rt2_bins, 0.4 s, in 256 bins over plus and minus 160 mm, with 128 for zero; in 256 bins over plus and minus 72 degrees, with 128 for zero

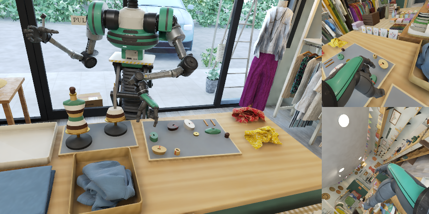R 383 -350 477, 54 83 17, 80 -56 22, 96, tips 15 -12 123, 21 106 124, 4 106 125, -13 107 122, -28 104 102. L 528 161 118, 42 -14 -90, -29 -96 1, 49, tips 15 -3 124, 15 -90 125, 6 -43 74, -10 -40 66, -22 -39 59. Base. Camera 1429 239 697, -88 -2 -48, -6 100 7

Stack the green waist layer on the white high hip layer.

0 128 128 128 128 128 128 0 128 128 128 128 128 128 128 128 128 128 128 128 128 128 128 114 152 98 128 129 165 127 128 128 128 128 128 128 128 128 128 128 128 128 128 128 128 128 128 128
